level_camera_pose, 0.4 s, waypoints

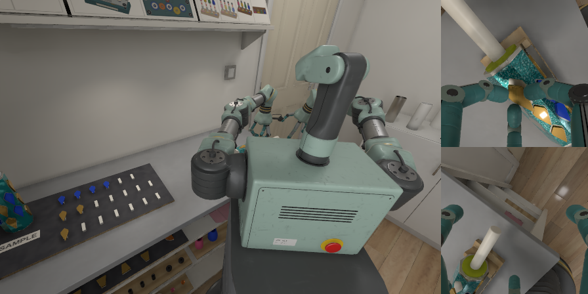R 442 523 1044, -23 93 30, 56 38 -73, 139, tips 0 -77 147, 67 39 146, -67 38 146. L 244 538 962, -1 100 0, 48 0 -88, 20, tips 0 21 133, 14 -9 133, -14 -8 132. Base. Camera 659, 3 54 84, 100 -5 0
R610631511477593530556538427139t500500500i500500500m500500500 L561635490499600500548500412020t500500500i500500500m500500500 B500500500

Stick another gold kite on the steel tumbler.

L561636490500600500548500412004t500493495i497505497m501504498
